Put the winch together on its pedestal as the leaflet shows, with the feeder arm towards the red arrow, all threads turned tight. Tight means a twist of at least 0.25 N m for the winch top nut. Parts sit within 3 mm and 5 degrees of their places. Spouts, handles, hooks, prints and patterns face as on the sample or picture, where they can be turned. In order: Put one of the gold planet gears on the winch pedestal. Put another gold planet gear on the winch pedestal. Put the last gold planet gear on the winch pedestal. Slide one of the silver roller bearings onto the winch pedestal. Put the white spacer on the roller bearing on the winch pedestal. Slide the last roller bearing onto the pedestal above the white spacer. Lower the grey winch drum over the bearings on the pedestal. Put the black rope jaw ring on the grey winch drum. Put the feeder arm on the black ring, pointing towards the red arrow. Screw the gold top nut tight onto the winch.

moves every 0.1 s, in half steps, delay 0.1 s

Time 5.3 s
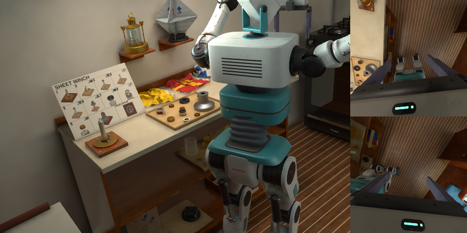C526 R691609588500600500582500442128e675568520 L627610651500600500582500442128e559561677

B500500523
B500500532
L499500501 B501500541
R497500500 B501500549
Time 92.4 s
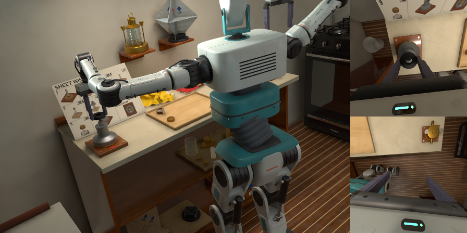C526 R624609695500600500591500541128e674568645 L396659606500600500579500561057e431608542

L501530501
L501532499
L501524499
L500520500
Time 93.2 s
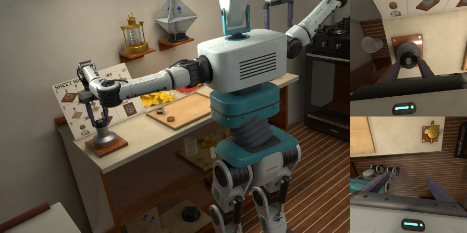C526 R624609695500600500591500541128e674568645 L397669606500600500579500561057e432608540

hold
hold
L500504500501500499514
hold
hold
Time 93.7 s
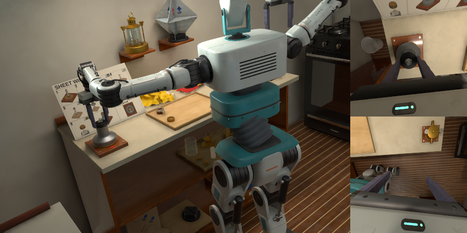C526 R624609694500600500591500541128e674568645 L397669606500600500579500561057e432608540

hold
hold
hold
L501484501
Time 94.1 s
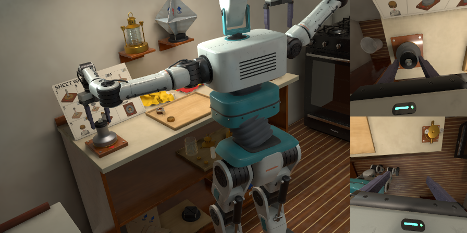C526 R624609695500600500591500541128e674568645 L397670606500600500579499561071e432608540

L503458503
L515440516
L533434538
L551450560500500500489
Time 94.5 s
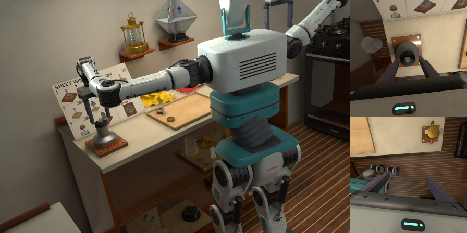C526 R624609694500600500591500541128e674568645 L399660609500600501579499562071e431608543

L566482573
Re499500501 L570510580e486498555
L572526581499502499500e487498559
L572530581e489502560
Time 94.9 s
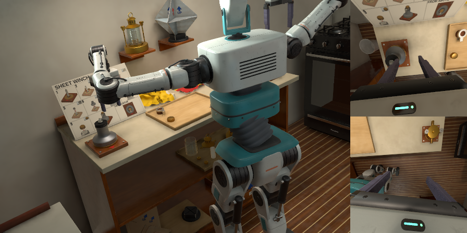C526 R624609694500600500591500541128e674568645 L411657623500600500579500562060e428608552

L572534579e492506563
L569534579
L570532580
L570532580501502501500
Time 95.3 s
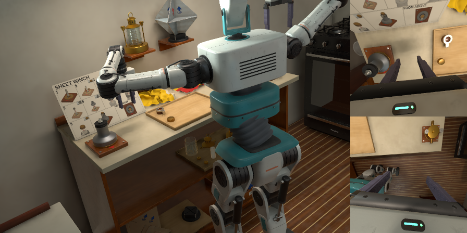C526 R624609694500600500591500541128e674568645 L427664640500600500579500561060e426609567

L570532580
L570534577501502499500
L569534579e517508580
L567536577
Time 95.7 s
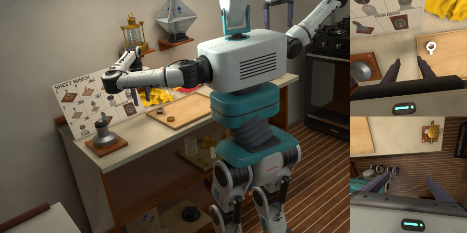C526 R624609695500600500591500541128e674568645 L443671658500600500580500560060e428612585

L563536573
L554542560
L537552542
L521546524
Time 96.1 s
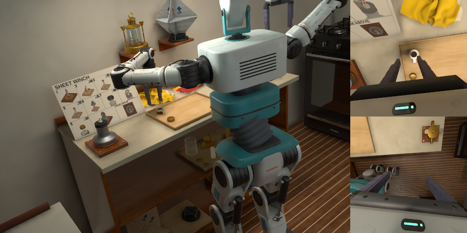C526 R624609695500600500591500541128e674568645 L456680673500600500580500560060e434615602

L509526511
L501508501
L500504500
hold
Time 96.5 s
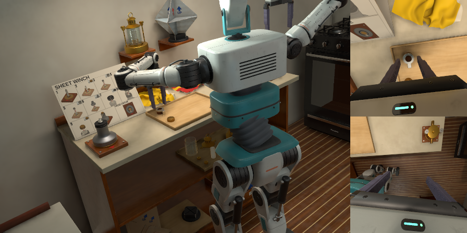C526 R624609694500600500591500541128e674568645 L459686677500600500580500560060e436618605

L500500500
hold
hold
L499510499
L499522499
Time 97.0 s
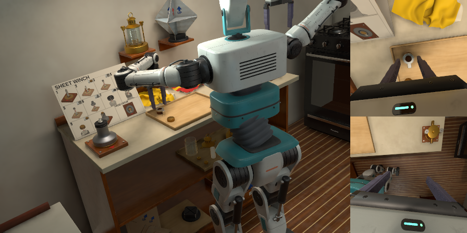C526 R624609694500600500591500541128e674568645 L459686677500600500580500560060e435618605

L499526499
L500520500
hold
L500504500
